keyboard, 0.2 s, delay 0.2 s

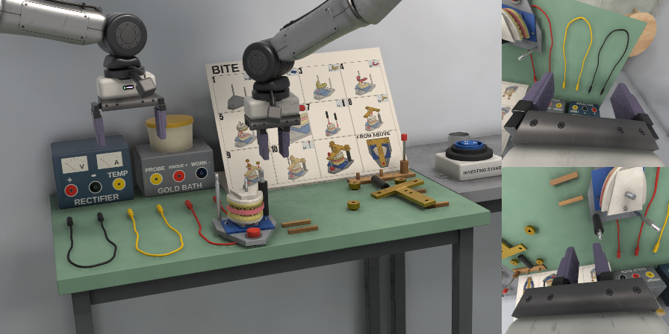R 21 352 1409, 0 100 5, -98 1 -21, 27. L -227 284 1311, 0 100 0, -95 0 -30, 94. Base. Camera 1337, -2 26 96, 100 6 0

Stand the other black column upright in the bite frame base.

R> d39 f13 w25 i4 j1
